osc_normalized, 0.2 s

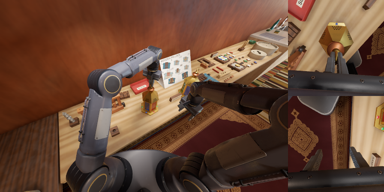R 359 -257 225, 0 0 -100, 83 55 0, 68. L 555 -51 290, 0 1 -100, -49 -87 -1, 5. Base. Head 0 50. Camera 49 0 769, 64 0 -77, 0 -100 0

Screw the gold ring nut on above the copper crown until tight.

[0.001, 0.002, 0.000, 0.000, 0.000, 0.000, -0.23, 0.005, 0.000, 0.000, -0.001, -0.014, -0.154, 0.23, 0.000, 0.000, 0.000, 0.000, 0.000]
